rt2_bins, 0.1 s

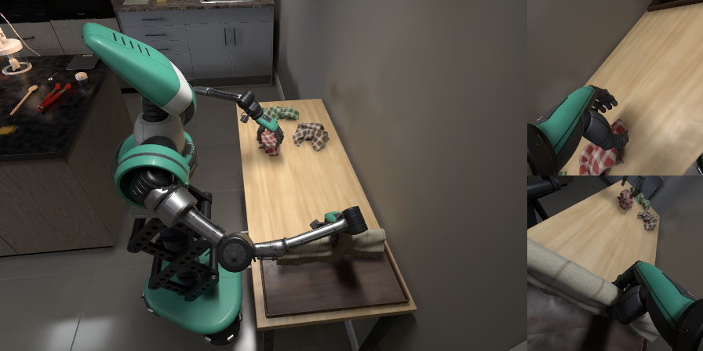R 548 -270 976, 0 -9 -100, -1 100 -9, 18, tips 10 19 123, 23 53 127, 7 49 126, -13 58 121, -28 88 110. L 405 259 969, -1 -1 -100, -95 31 1, 60, tips 15 -9 124, 21 -84 125, 4 -85 125, -13 -85 121, -28 -87 110. Base. Camera 268 -848 1863, 7 71 -70, 99 -10 0

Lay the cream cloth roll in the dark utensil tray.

0 128 128 128 128 128 128 246 128 128 128 128 128 128 128 128 128 128 128 128 128 128 128 128 128 128 128 128 128 96 128 128 128 128 128 128 128 128 128 128 128 128 128 128 128 128 128 128
